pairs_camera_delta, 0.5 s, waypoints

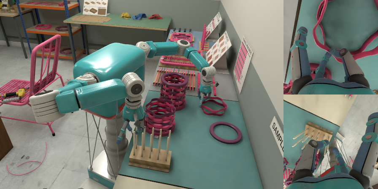R -33 144 878, -1 84 54, -83 -31 46, 18, tips 0 -16 123, 96 0 108, 0 16 123, -96 0 108. L 419 38 1485, -1 84 54, 89 25 -37, 0, tips 0 4 122, 76 0 122, 0 -5 122, -85 0 118. Base. Camera 880, 2 -84 -54

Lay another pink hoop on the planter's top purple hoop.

R: position x=+0 y=+0 z=+0 grip=+1 thumb thumb_x=+0 thumb_y=+0 thumb_z=+0 index index_x=+0 index_y=+0 index_z=+0 middle middle_x=+0 middle_y=+0 middle_z=+0 ring ring_x=+0 ring_y=+0 ring_z=+0 | L: position x=-55 y=-62 z=-119 rotation rx=-0.4 ry=+10.4 rz=+6.9 thumb thumb_x=+0 thumb_y=-26 thumb_z=-22 index index_x=+0 index_y=+0 index_z=+0 middle middle_x=+0 middle_y=+35 middle_z=-37 ring ring_x=+0 ring_y=+0 ring_z=+0 | base forward=+0 left=+0 turn_left=+0.0
